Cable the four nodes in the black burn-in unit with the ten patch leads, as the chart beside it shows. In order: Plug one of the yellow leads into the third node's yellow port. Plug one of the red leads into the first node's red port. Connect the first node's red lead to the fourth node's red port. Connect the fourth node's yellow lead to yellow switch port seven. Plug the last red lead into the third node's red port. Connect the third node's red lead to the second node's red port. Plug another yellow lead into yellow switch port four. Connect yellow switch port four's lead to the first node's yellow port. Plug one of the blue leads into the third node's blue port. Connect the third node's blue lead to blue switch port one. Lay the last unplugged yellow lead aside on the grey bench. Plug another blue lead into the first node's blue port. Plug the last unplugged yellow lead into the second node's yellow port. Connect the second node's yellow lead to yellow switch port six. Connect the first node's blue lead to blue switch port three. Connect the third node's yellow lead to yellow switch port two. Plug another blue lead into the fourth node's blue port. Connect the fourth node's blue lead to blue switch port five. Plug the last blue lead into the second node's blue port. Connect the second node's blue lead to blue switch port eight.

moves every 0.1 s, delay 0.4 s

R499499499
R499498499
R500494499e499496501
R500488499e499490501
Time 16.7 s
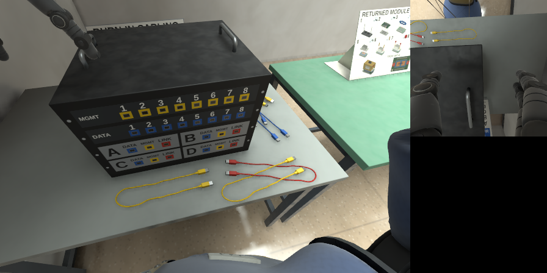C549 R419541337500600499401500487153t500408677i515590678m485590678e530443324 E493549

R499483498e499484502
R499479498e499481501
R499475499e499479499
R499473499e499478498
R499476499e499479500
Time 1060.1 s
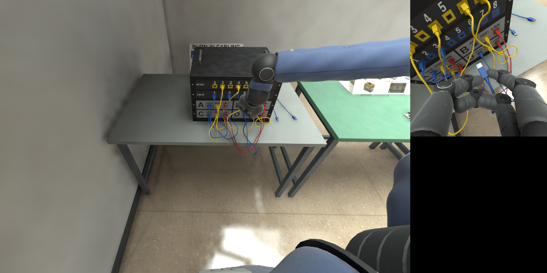C546 R550640424508578562582530452000t500500669i515525677m485476619e646541351 E486546

hold
hold
hold
hold
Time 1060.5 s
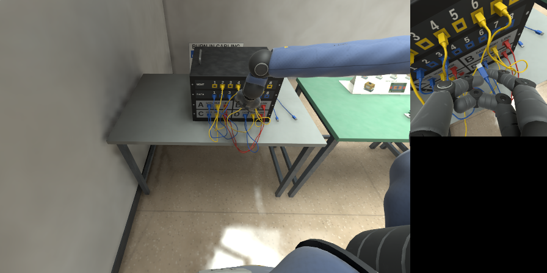C546 R551641436510577563586526456000t500500668i515525677m485476620e642542354 E486546

hold
hold
R498499498
hold
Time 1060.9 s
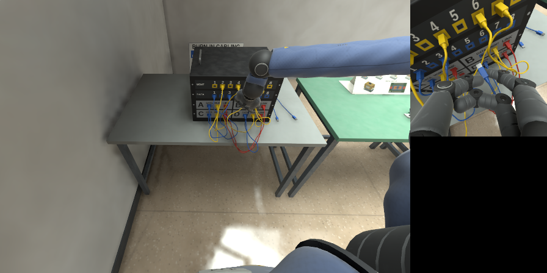C546 R551641437509577563586526456000t500500668i515525677m485476620e642542354 E486546

R499498498
hold
hold
hold
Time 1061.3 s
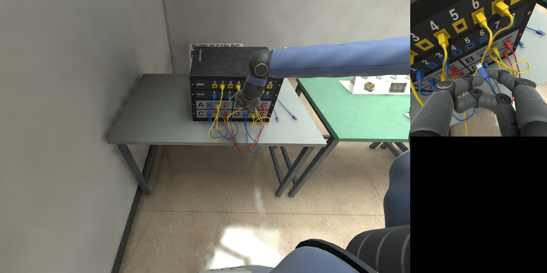C546 R550642436509577564586526456000t500500668i515525677m485476620e642542354 E486546

hold
hold
hold
hold
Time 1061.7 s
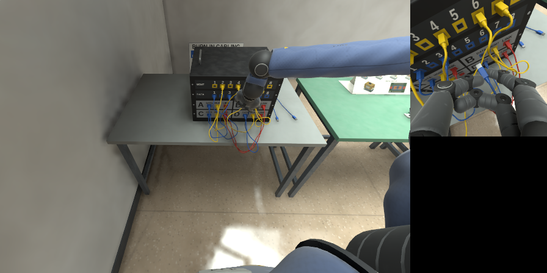C546 R550641436509577564586526456000t500500668i515525677m485476620e642542354 E486546

hold
hold
hold
hold
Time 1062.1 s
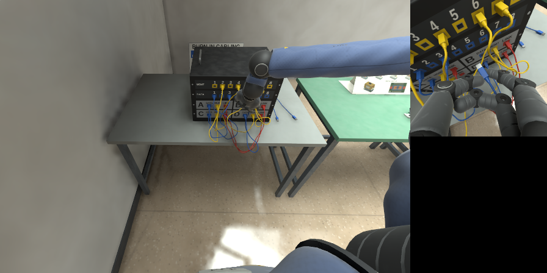C546 R550641436509577564586526456000t500500668i515525677m485476620e642542354 E486546

hold
hold
hold
hold
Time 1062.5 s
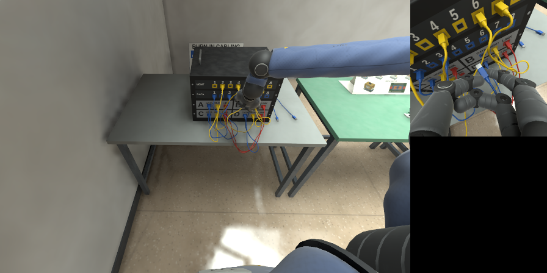C546 R550641436509577564586526456000t500501668i515525677m485476620e642542354 E486546

hold
hold
R499499507500502500500
R499500517500504500500
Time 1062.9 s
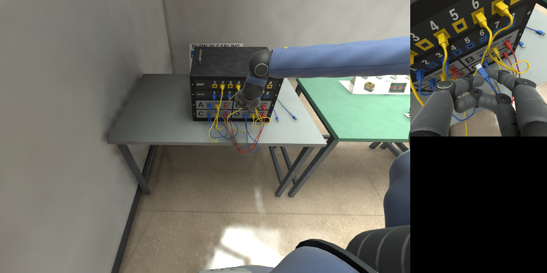C546 R550641436509577564586526456000t500501668i515525677m485476620e642542354 E486546

R498502524500505500500
R498503525500505500500
R499503523e489502509
R500503518500501500500
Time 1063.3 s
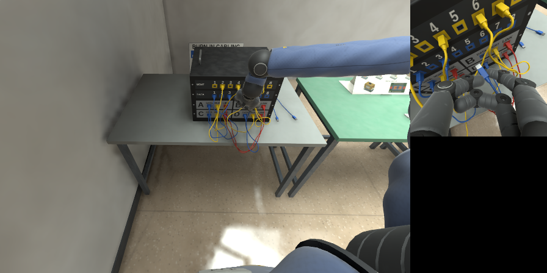C546 R550642439510577563585526454000t500501667i515526677m485476620e641542355 E486546

R500500510
R500499503
hold
hold
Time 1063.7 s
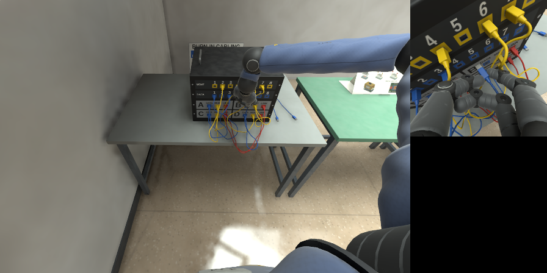C546 R550644449514577562582526450000t500501667i515526677m485476620e636543359 E486546

R500498502500503499500
R499498505500506499500
R498498506500507499500
R499498505500507499500
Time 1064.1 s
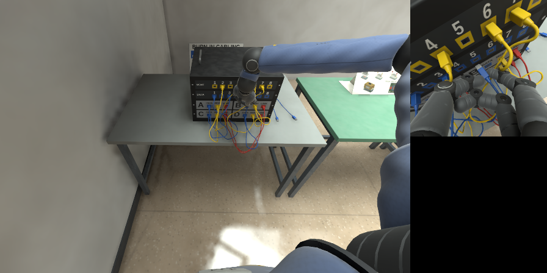C546 R550645451514577563583526450000t500501667i515526677m485476620e635544360 E486546

R500497503500505499500
hold
hold
hold
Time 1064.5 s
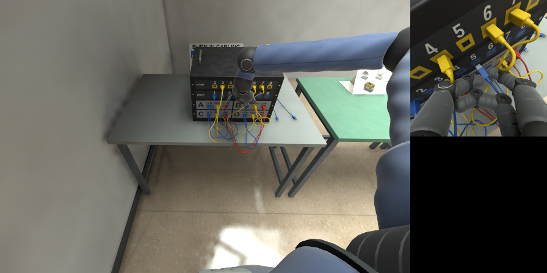C546 R550645453518576562580525445000t500502667i515526677m485476620e630543363 E486546

hold
hold
hold
hold
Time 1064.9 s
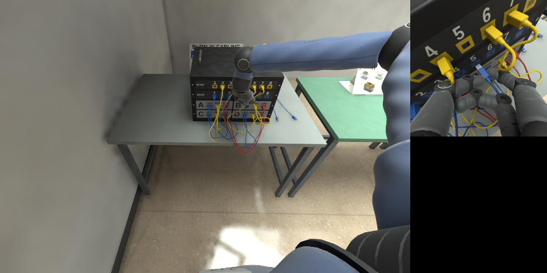C546 R551644454522576562578525443000t500502667i515526677m485476620e628543364 E486546

R499498501
R499499502499501500500
R499499502499502499500
R499499501
R499499501498502499500
hold
R499498501499501500500
